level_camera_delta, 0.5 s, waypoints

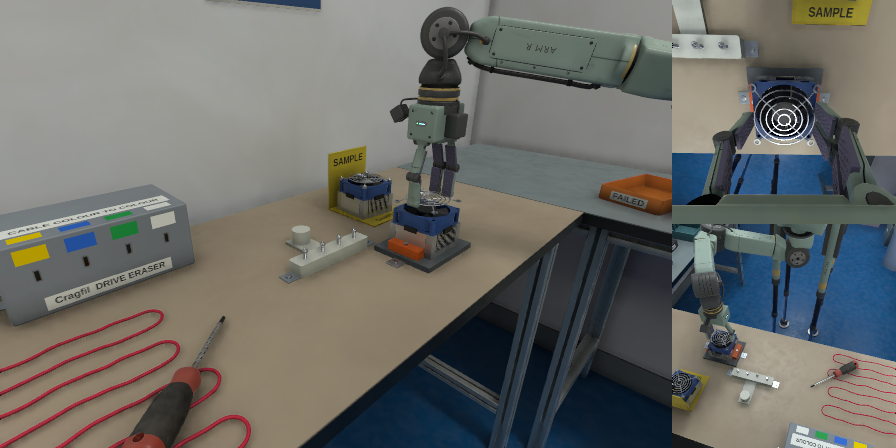R 161 218 646, 0 100 0, 71 0 71, 74. Base. Camera 1128, 0 40 92, 100 -1 0

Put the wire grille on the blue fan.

R500511500499501500496 B500500500
